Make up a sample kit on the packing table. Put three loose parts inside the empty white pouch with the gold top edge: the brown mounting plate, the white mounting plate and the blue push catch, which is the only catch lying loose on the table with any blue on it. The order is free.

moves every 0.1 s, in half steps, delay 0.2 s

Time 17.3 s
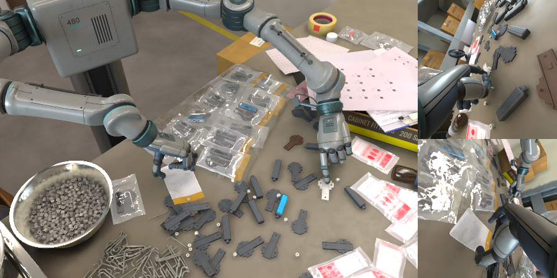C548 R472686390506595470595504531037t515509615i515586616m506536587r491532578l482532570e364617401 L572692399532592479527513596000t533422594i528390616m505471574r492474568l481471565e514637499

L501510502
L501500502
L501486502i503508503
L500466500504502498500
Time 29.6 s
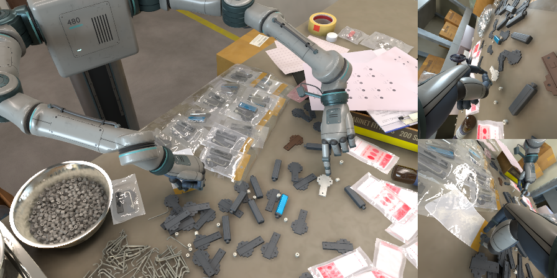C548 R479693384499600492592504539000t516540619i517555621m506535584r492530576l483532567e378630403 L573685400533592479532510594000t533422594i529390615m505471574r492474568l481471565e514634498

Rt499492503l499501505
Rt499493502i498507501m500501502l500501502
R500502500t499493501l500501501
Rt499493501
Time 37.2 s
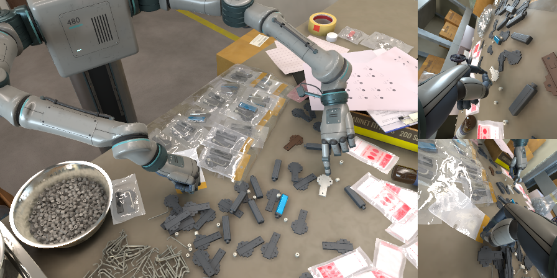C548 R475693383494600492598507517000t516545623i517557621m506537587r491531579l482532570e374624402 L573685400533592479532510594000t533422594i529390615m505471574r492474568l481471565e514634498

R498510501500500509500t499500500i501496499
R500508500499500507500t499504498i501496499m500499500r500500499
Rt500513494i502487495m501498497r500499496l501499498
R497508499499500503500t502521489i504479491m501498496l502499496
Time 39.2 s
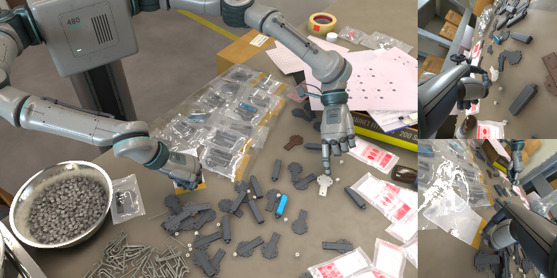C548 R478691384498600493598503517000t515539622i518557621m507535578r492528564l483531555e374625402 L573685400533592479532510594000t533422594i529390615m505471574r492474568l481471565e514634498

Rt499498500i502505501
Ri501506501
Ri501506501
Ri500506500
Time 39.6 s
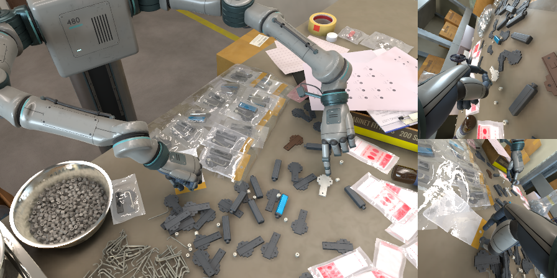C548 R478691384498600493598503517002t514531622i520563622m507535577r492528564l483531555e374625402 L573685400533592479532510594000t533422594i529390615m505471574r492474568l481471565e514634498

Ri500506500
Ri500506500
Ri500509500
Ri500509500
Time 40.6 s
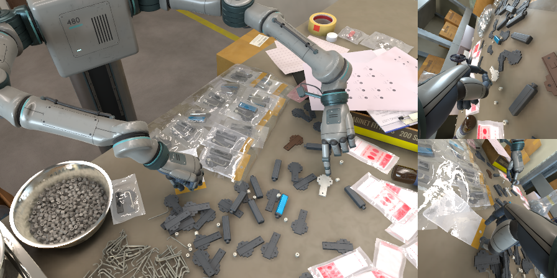C548 R478691384498600493598503517010t513532622i520580623m507535577r492528564l483531555e374624402 L573685400533592479532510594000t533422594i529390615m505471574r492474568l481471565e514634498

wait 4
R499504503500504500500
R499508503500508500500
R499508503
R498510501500502500500
R500508500
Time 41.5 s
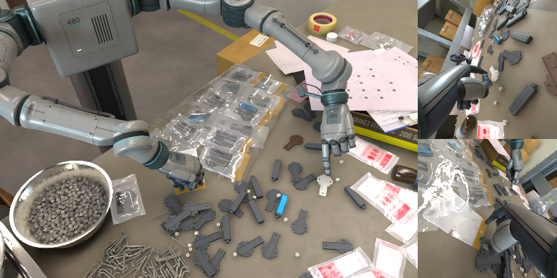C548 R478691384498600493599503515011t514532622i520581623m507535577r492528564l483531555e373624402 L573685400533592479532510594000t533422594i529390615m505471574r492474568l481471565e514634498

R500506500
R500504500
Rt501501500
Rt501502500
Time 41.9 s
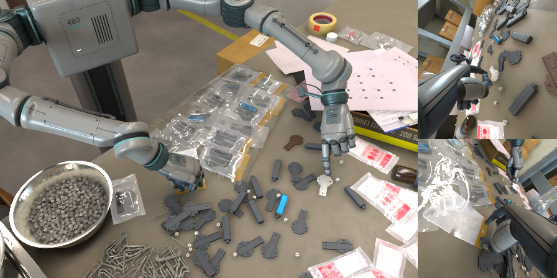C548 R477693384498600493599503514011t513532622i520581623m507535577r492528564l483531555e373624402 L573685400533592479532510594000t533422594i529390615m505471574r492474568l481471565e514634498

Rt502503499
Rt502509499
Rt503515497
Ri501499501
Ri501497501
Ri502497501
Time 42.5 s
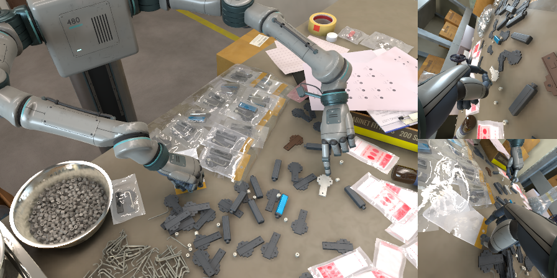C548 R477693384498600493599503514003t516540621i520581623m507535577r492528564l483531555e373624402 L573685400533592479532510594000t533422594i529390615m505471574r492474568l481471565e514634498

Ri502499500
Ri502504500
hold
Ri499504499
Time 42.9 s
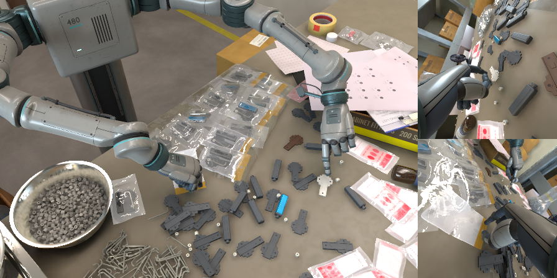C548 R478693384498600493599503513000t517547619i522579624m507536577r492528564l483531555e373624402 L573685400533592479532510594000t533422594i529390615m505471574r492474568l481471565e514634498

Ri498504499
Ri498504499
Ri499498500
Ri500495500
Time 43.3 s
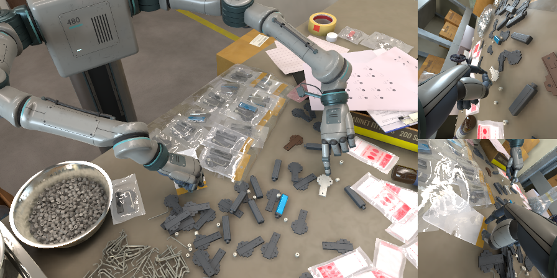C548 R477693384498600493599503514000t517547619i521583623m507536577r492528564l483531555e373624402 L573685400533592479532510594000t533422594i529390615m505471574r492474568l481471565e514634498

R500502500i500492500
R500494500i500492500
R497488499i501493500
R490486498i501500500
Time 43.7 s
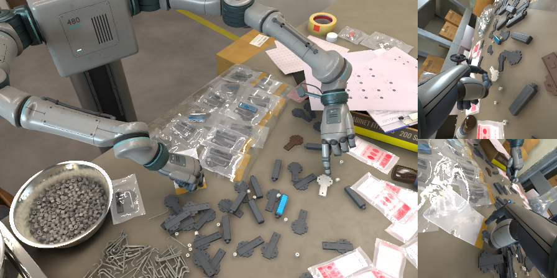C548 R477693384498600493599503514000t517547619i521579623m507536577r492528564l483531555e373624402 L573685400533592479532510594000t533422594i529390615m505471574r492474568l481471565e514634498

R483490497i500504500
R488494497i500506500
hold
Ri500502500
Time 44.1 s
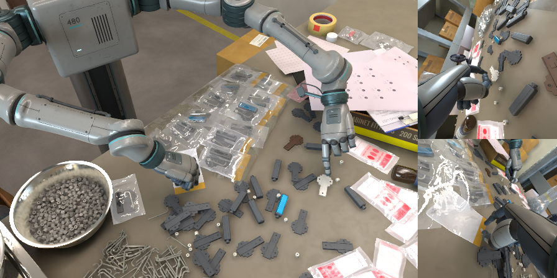C548 R475690384498600493599503514000t517547619i521578623m507536577r492528564l483531555e371623402 L573685400533592479532510594000t533422594i529390615m505471574r492474568l481471565e514634498

hold
Rt499496502i500502500
Rt498494503
hold
Rt499497501i500502500
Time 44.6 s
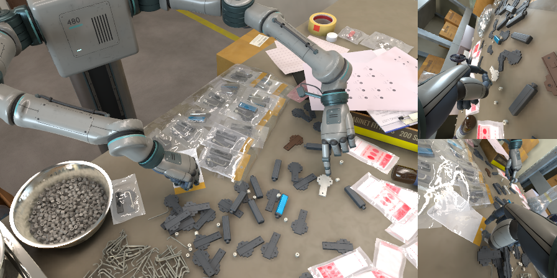C548 R475690384498600493599503514000t517546619i521581623m507536577r492528564l483531555e371622402 L573685400533592479532510594000t533422594i529390615m505471574r492474568l481471565e514634498

Rt499498500
Rt499499500
hold
Ri500501500
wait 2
R502508499500506500500i500501500
R503516501499508498500
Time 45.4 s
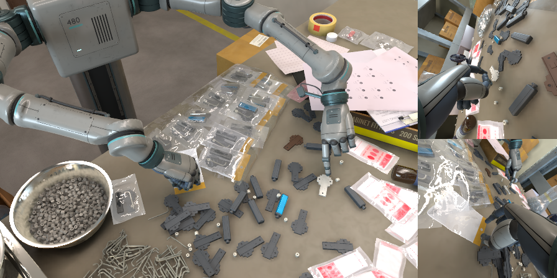C548 R475690384498600493599503514005t514540622i521585623m507535577r492528564l483531555e371622402 L573685400533592479532510594000t533422594i529390615m505471574r492474568l481471565e514634498

R501516502i500501500
R501512502500502500500i500501500
R500508500
Rt501502499i500501500
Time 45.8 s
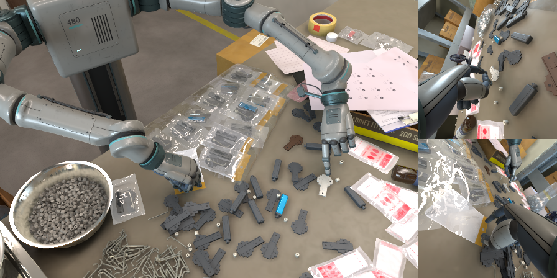C548 R475693384498600493599503510005t514540622i521586623m507535577r492528564l483531555e371622402 L573685400533592479532510594000t533422594i529390615m505471574r492474568l481471565e514634498

Rt501504498
hold
Rt501503498
Rt500499500
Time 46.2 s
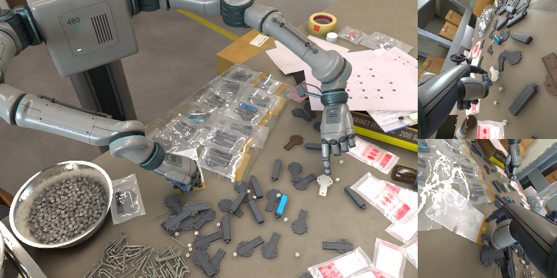C548 R475693384498600493600503509004t514542621i521587623m507535577r492528564l483531555e371622402 L573685400533592479532510594000t533422594i529390615m505471574r492474568l481471565e514634498

Rt500497501i500491500
Rt500497502i500490500
Rt500498502i500490500
Ri500490500
Ri500490500
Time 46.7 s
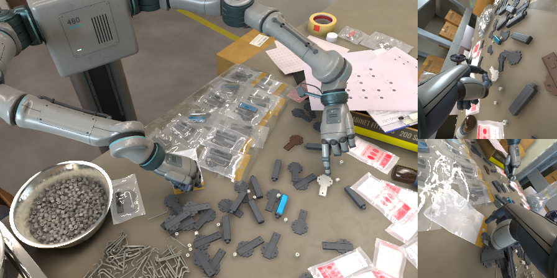C548 R476693384499600493600502509002t515541621i521582623m507535577r492528564l483531555e371622402 L573685400533592479532510594000t533422594i529390615m505471574r492474568l481471565e514634498

Ri500490499
Rt500500499i500490499
hold
Rt500499499i500498500
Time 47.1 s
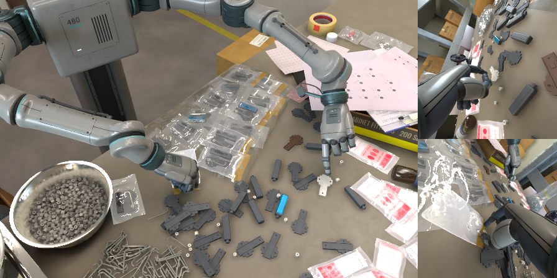C548 R476693384499600493600502509000t515542621i521572623m507535577r492528564l483531555e371622402 L573685400533592479532510594000t533422594i529390615m505471574r492474568l481471565e514634498

Rt499498500i499503500
Rt500498501i499506500
Ri499507500
Rt500500501i499510500
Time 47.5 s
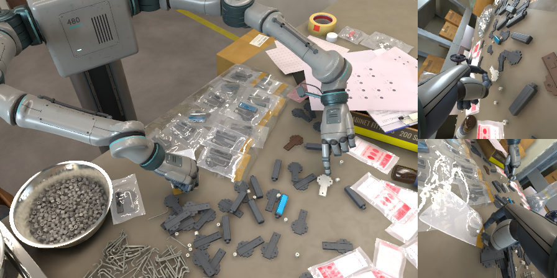C548 R476693384498600493600502509000t515541620i521568622m507535577r492528564l483531555e371622402 L573685400533592479532510594000t533422594i529390615m505471574r492474568l481471565e514634498

R500506500t500499502i500509501
Rt499500502i501505501
Ri501499501
Ri501496500
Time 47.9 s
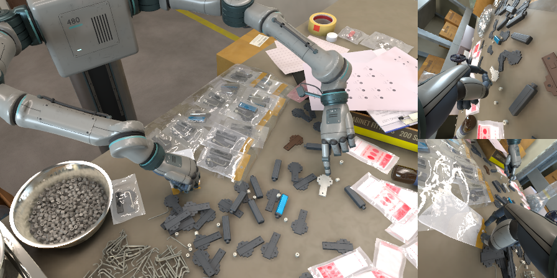C548 R475693384498600493600502509001t515541622i520578623m507535577r492528564l483531555e371622402 L573685400533592479532510594000t533422594i529390615m505471574r492474568l481471565e514634498

Rt500500499i500509500
Rt500499499
Rt499496499
Ri500505499
